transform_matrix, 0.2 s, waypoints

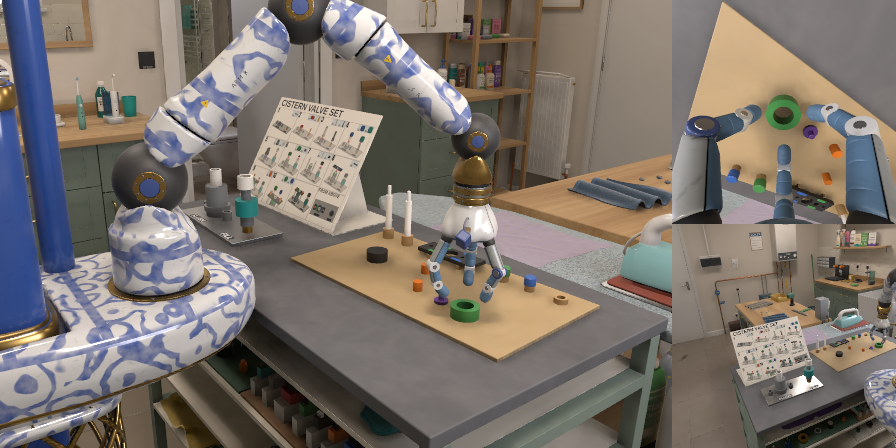R 488 -259 63, 1 0 -100, -14 99 0, 59, tips 0 -38 147, 33 19 146, -33 19 147. Base. Camera -250 -947 503, 54 78 -32, 82 -57 0
matrix: -0.990 -0.138 0.007 0.488 -0.138 0.990 -0.001 -0.259 -0.007 -0.001 -1.000 0.063; gripper: 0.059; thumb: 0.000 -0.038 0.147; index: 0.033 0.019 0.146; middle: -0.033 0.019 0.147
base: 0.000 0.000 0.000

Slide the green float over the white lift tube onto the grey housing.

matrix: -0.990 -0.138 0.011 0.489 -0.138 0.990 -0.005 -0.258 -0.010 -0.006 -1.000 0.061; index: 0.032 0.018 0.147; middle: -0.033 0.019 0.146
